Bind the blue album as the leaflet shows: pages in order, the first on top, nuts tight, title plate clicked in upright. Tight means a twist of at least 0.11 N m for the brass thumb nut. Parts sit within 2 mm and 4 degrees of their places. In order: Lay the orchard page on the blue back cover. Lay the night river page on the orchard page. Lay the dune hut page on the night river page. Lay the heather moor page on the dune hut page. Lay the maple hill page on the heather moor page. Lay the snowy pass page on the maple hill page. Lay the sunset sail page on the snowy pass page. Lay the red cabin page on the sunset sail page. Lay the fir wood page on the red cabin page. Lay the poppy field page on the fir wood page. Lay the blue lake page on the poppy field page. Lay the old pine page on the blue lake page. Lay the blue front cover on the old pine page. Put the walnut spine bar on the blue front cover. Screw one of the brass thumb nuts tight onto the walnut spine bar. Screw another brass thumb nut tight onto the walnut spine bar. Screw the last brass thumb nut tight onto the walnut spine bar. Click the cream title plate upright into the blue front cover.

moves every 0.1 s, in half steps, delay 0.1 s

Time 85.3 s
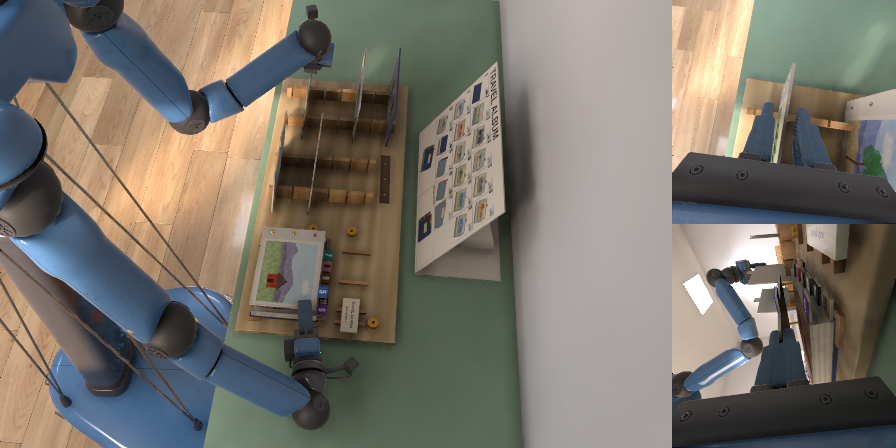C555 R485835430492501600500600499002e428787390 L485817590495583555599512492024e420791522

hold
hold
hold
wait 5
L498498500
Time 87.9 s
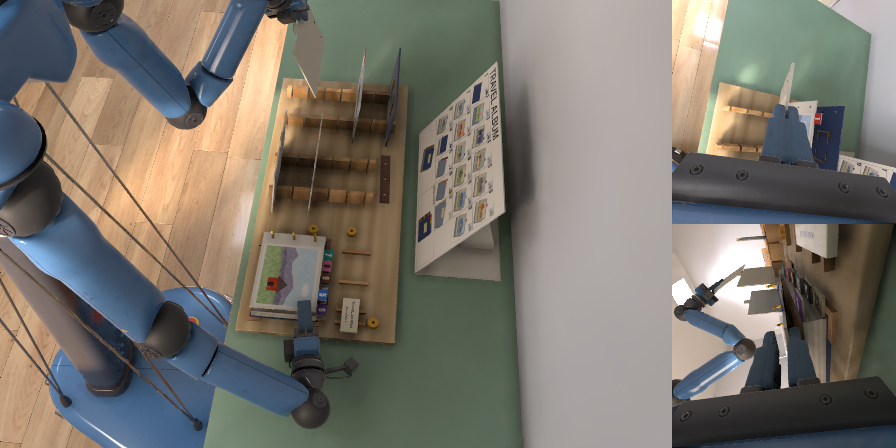C555 R485837429491509599500600491014e426788390 L481777587535578551593464491002e418791526

R497496461 L530486412498508487500
R498484469498500498500 L541498390498510491500
R499470482497500493510 L547502375497512493500
R501450504495502481500 L551504365497514493500
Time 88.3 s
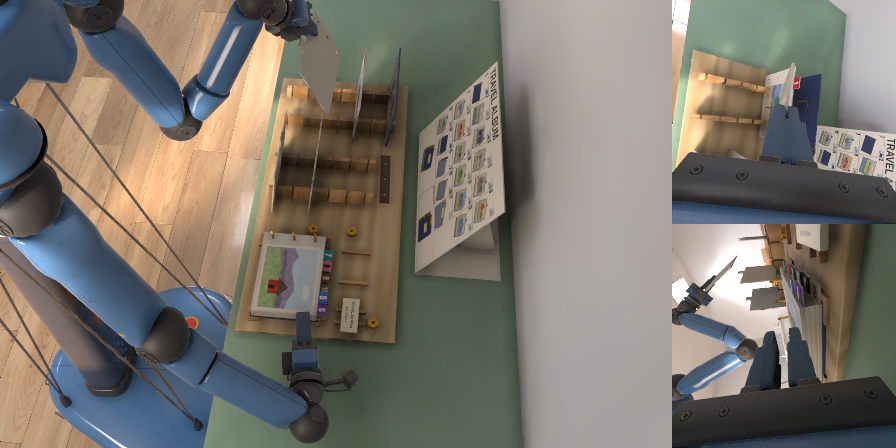C555 R484834421492510599501599490014e425788388 L489775566546575548588455486002e416792520

R504428525494502466500 L552506359497516493500
R505414540491500452500 L552506361497514493500
R509408550489500439500 L551506365497514495500
R512412557487500426500 L549506375499514496500
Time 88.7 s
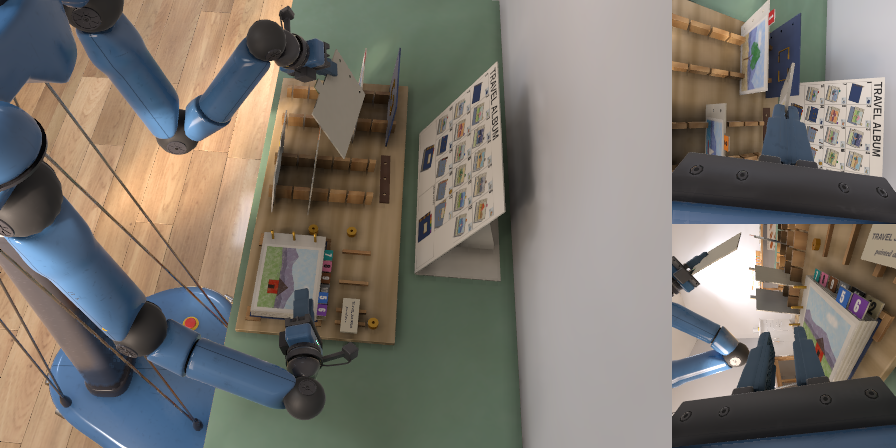C555 R486818427497519598530594483024e414792393 L500776536554573542584450478002e416793510

R513420561486502420500 L545506390499512496500
R514428568485502414500 L534504415497508495500
R516434570484502410500 L523502441498506498500
R516436570484502410500 L512500470498504498500
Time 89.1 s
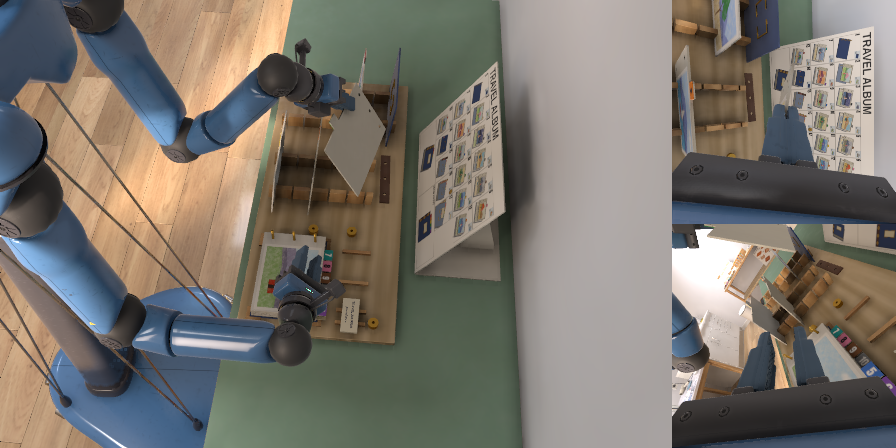C555 R489801441513528595579555473024e404795398 L509777514559572537581448472002e419792504

R516436570484500412500 L506500489
R516436568485500416500
R515440562486502420500
R513446553487502428500
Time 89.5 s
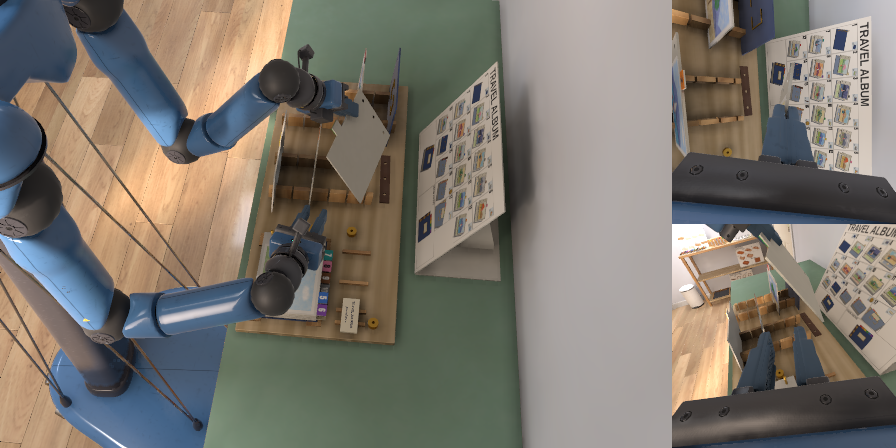C555 R492787457531525592595492470024e397795401 L510777511560571536580447471002e420792503

R510454547489502439500
R506464536493502452500
R504476525494502466500
R504486513497500481500
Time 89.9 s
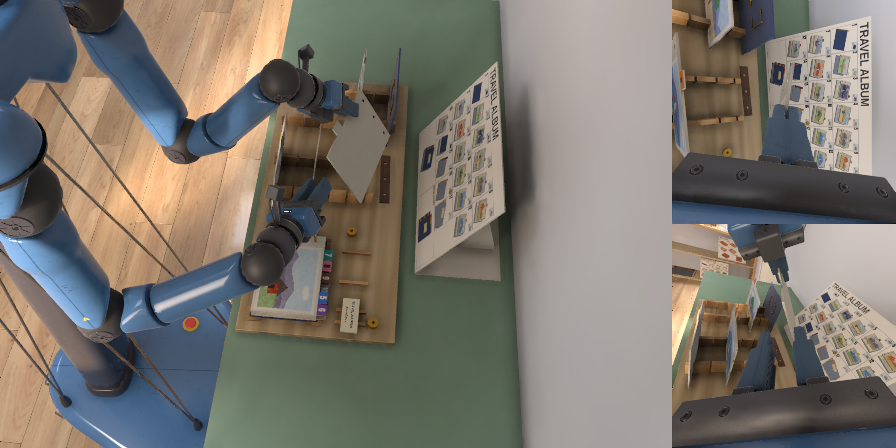C555 R494778466541516590582452471024e395796402 L510777511560571536580447471002e420792503

R501494504
hold
R500498500500500500500
hold
hold
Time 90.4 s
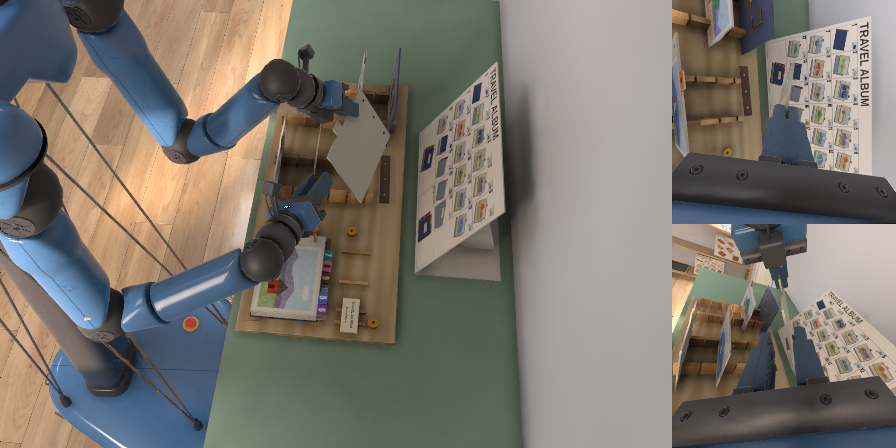C555 R494777467542515589580447471024e395796402 L511777511560571536580447471002e420792503

R504502511
R510504522
R516504533
R521506540
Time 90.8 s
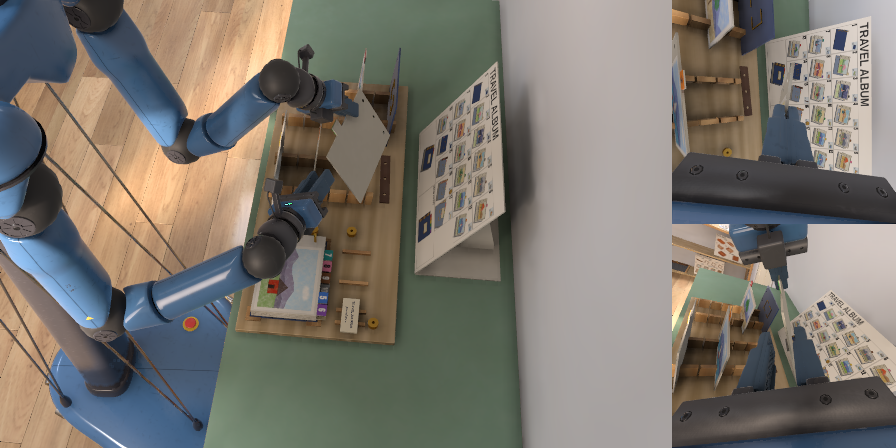C555 R495777469542515590580447471024e397796402 L510777511560571536580447471002e420792503

R523506543
R521508540
R513504527
R506502513500500500476 L498498500
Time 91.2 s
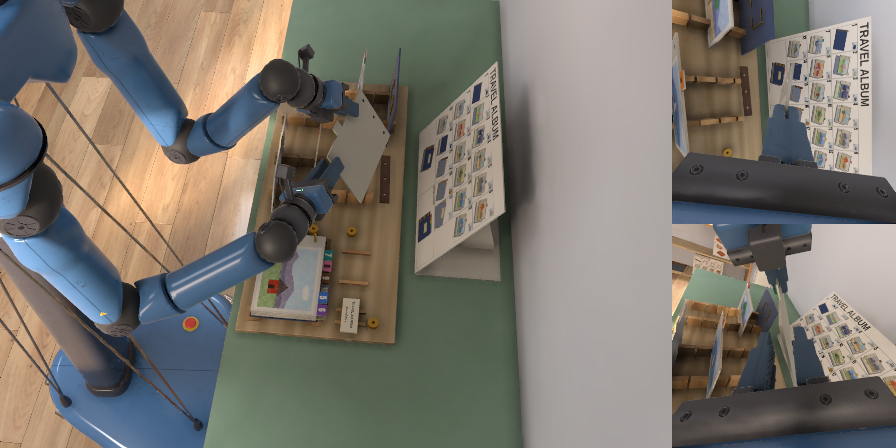C555 R500779479542515590580447471024e402795405 L511777511560571536580447472002e420792503

hold
R500498500
hold
hold
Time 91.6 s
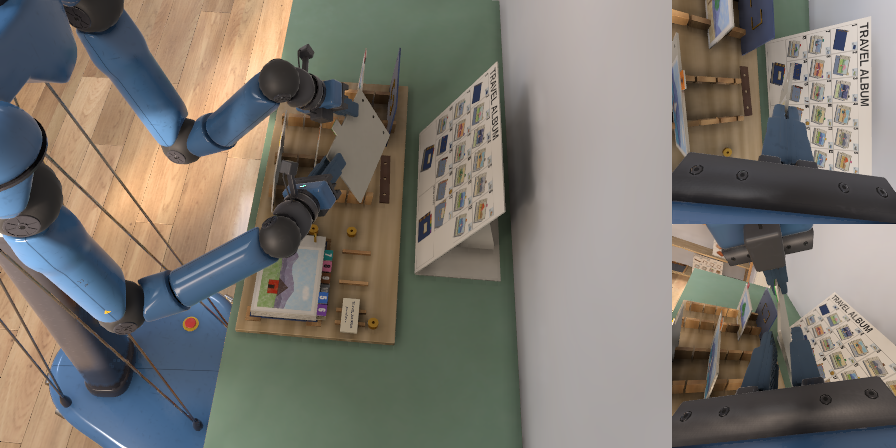C555 R501779480542515590580447471011e404795405 L510777511560571536580447471002e420792503

hold
R500500500 L500500500500500500522
hold
hold
hold
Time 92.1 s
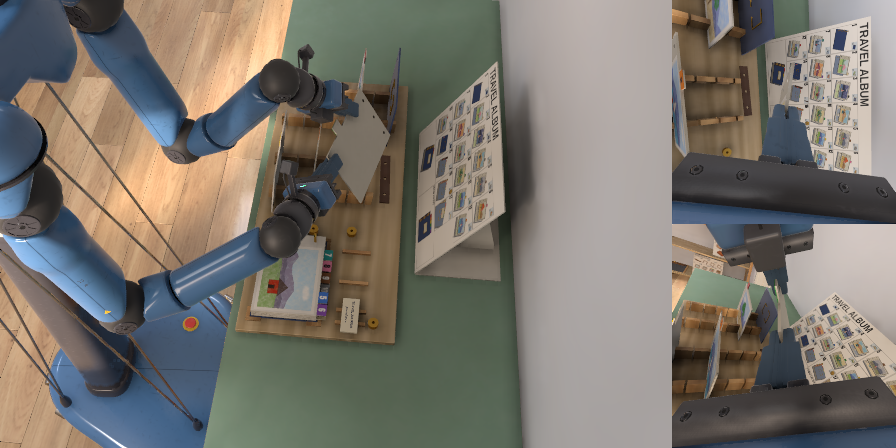C555 R501779480542515590580447471002e404795405 L510777511560571536580447472002e420792503

hold
hold
L500498502
L498492510
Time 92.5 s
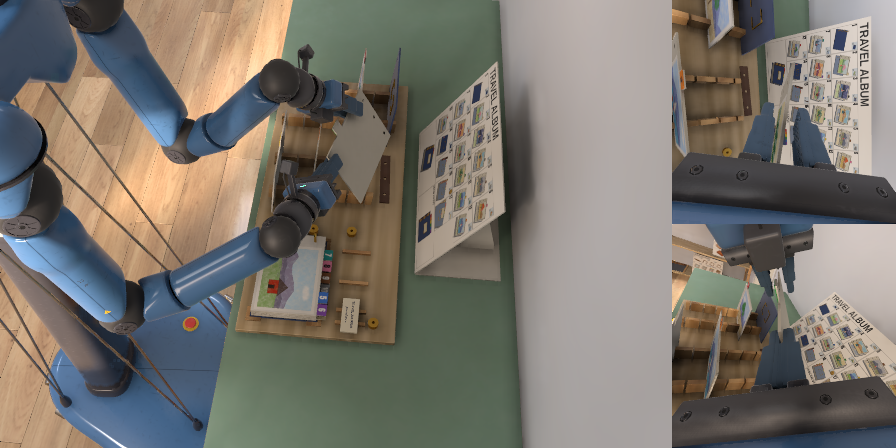C555 R501779480542515589580447471002e404795405 L510777511560571536580447472024e420792503

R497498493 L495484517
R491498474 L493476527
R482498452 L493472535
R473498428502500500500 L496482544
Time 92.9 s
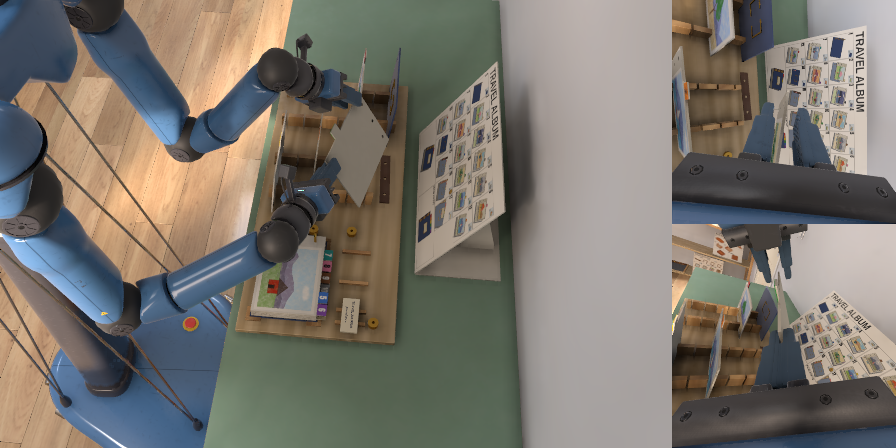C555 R500779476542515589580447471002e402795404 L509773516560571536580447472024e421791504

R466498406503500507500 L502498553
R465496394505500517500 L510518567
R465496390507498530500 L517536584502500500500
R472500395510496547500 L522552604501498504500
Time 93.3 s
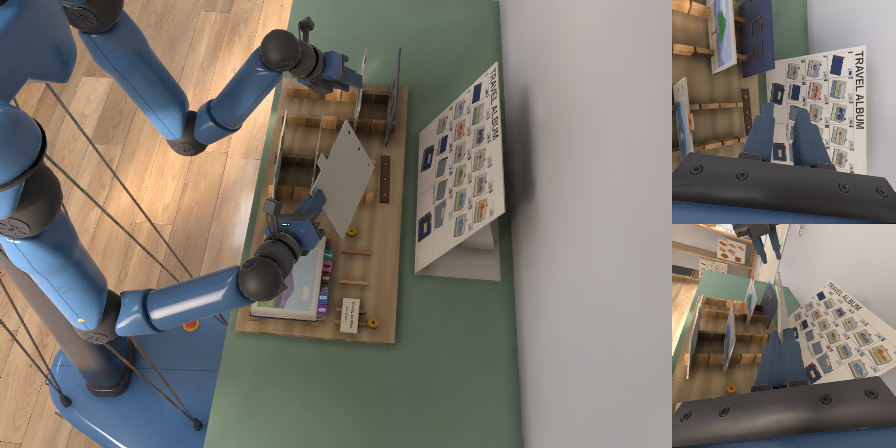C555 R492779455540517590585456470002e394796401 L511774529560571536580447471024e422791508

R481504407513496559500 L525560617502496511500
R497514428516496568500 L526564627506492523500
R511526451516496576500 L522566632510486536500
R518542469517494584500 L517566627512482547500
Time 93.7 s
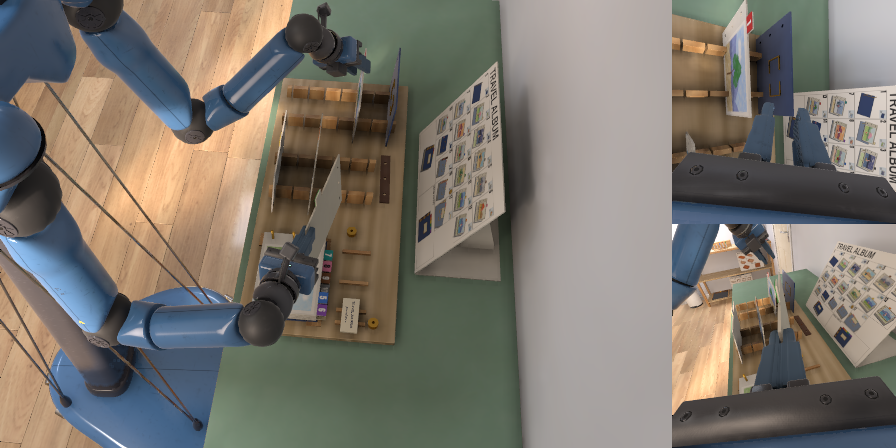C555 R489781436528523593596502471002e399795399 L516788556548578540588459474024e423790516

R518560479519494587500 L512562620515480554500
R513576484521496587500 L509550603515480554500
R506588487519496587500 L505538584512480547500
R496596491517496584500 L502522555508486532500
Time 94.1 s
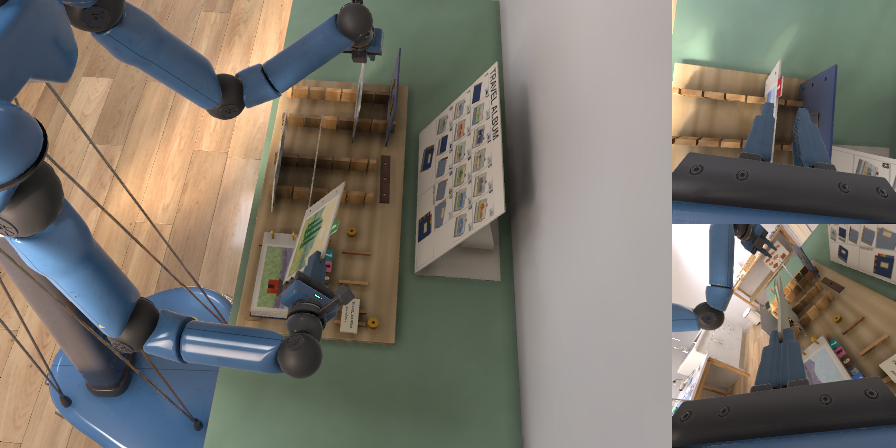C555 R493796432508521597573565480002e410793395 L519801581509585552599498486024e440781525

R485598493516496578500 L501510529505492519500
R477596494514496570500 L498502510
R472588497511496561500 L500498502502500502500
R473576501509498550500
